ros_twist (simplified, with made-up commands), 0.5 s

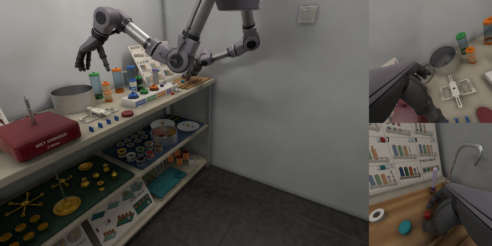R 398 -461 849, 39 32 -86, 49 -87 -10, 19, tips 15 23 124, 23 70 126, 5 44 74, -11 40 66, -27 38 59. L 553 286 1065, 0 0 -100, -100 0 0, 96, tips 15 12 123, 26 -105 124, 5 -106 125, -16 -106 122, -40 -102 103. Base. Camera -142 1084 1252, 32 -85 -42, -94 -34 -3

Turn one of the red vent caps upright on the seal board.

right_twist: {linear: {x: 0.000, y: 0.000, z: -0.015}, angular: {x: 0.00, y: 0.00, z: 0.00}}
right_gripper: {position: 0.010}
right_thumb: {thumb_x: 0.000, thumb_y: 0.012, thumb_z: 0.000}
right_index: {index_x: -0.001, index_y: -0.009, index_z: 0.000}
right_middle: {middle_x: 0.000, middle_y: 0.000, middle_z: 0.000}
right_ring: {ring_x: 0.000, ring_y: 0.000, ring_z: 0.000}
right_little: {little_x: 0.000, little_y: 0.000, little_z: 0.000}
left_twist: {linear: {x: 0.000, y: 0.000, z: 0.000}, angular: {x: 0.00, y: 0.00, z: 0.00}}
left_gripper: {position: 0.096}
left_thumb: {thumb_x: 0.000, thumb_y: 0.000, thumb_z: 0.000}
left_index: {index_x: 0.000, index_y: 0.000, index_z: 0.000}
left_middle: {middle_x: 0.000, middle_y: 0.000, middle_z: 0.000}
left_ring: {ring_x: 0.000, ring_y: 0.000, ring_z: 0.000}
left_little: {little_x: 0.000, little_y: 0.000, little_z: 0.000}
cmd_vel: {linear: {x: 0.000, y: 0.000}, angular: {z: 0.000}}
